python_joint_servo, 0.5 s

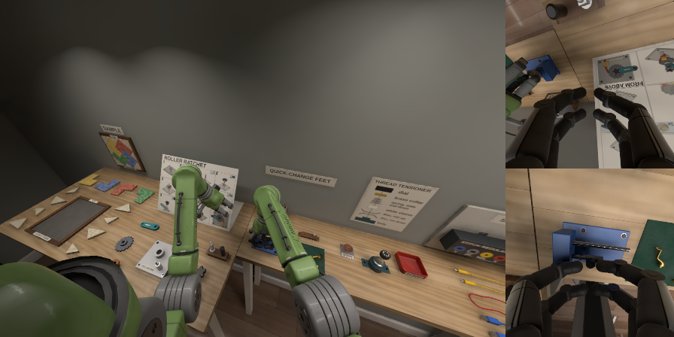R joints -36 18 66 14 48 -129 162, 492 111 51, -8 -1 -100, 17 -99 0, 16, tips 18 -16 130, 18 16 131, -18 10 131, -18 -11 131. L joints 23 -12 71 72 82 -148 -58, 529 296 157, 38 -22 -90, 29 95 -10, 10, tips 18 13 147, 18 -13 147, -18 -13 146, -18 13 147. Torso joints 749. Base. Camera 117 31 711, 77 26 -59, 32 -95 0
right.servo_j([-0.625, 0.316, 1.151, 0.253, 0.842, -2.243, 2.834])
right.gripper.move(0.016)
right.move_thumb(0.018, -0.016, 0.130)
right.move_index(0.018, 0.016, 0.131)
right.move_middle(-0.018, 0.010, 0.131)
right.move_ring(-0.018, -0.011, 0.131)
left.servo_j([0.407, -0.213, 1.233, 1.260, 1.431, -2.577, -1.004])
left.gripper.move(0.010)
left.move_thumb(0.018, 0.013, 0.147)
left.move_index(0.018, -0.013, 0.147)
left.move_middle(-0.018, -0.013, 0.146)
left.move_ring(-0.018, 0.013, 0.147)
torso.move(0.749)
base.move(0.000, 0.000, 0.000)

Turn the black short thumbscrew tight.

right.servo_j([-0.622, 0.287, 1.158, 0.292, 0.842, -2.252, 2.709])
right.move_thumb(0.018, -0.017, 0.130)
right.move_index(0.018, 0.017, 0.130)
right.move_middle(-0.018, 0.017, 0.131)
right.move_ring(-0.018, -0.016, 0.131)
left.servo_j([0.407, -0.214, 1.234, 1.261, 1.431, -2.577, -1.003])
left.gripper.move(0.011)
left.move_ring(-0.018, 0.013, 0.146)
